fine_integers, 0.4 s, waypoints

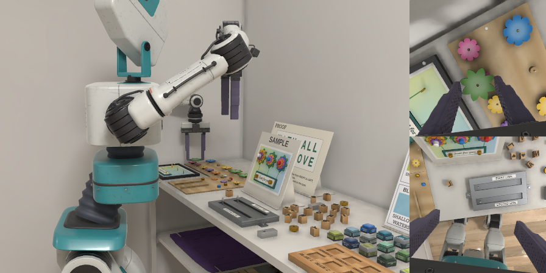R 371 31 304, 0 0 -100, 0 -100 0, 128. L 344 620 44, 1 2 -100, 100 -4 1, 56. Base. Camera 59 -1370 448, 16 98 -15, 99 -16 0
37090,3101,30433,-31402,10,7,12800,34386,61956,4403,-22630,-21697,-251,5629,0,0,0

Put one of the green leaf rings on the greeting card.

37122,3103,30421,-31404,9,-11,12800,25515,62029,4212,-23284,-21186,-65,5241,-8,-6,-1
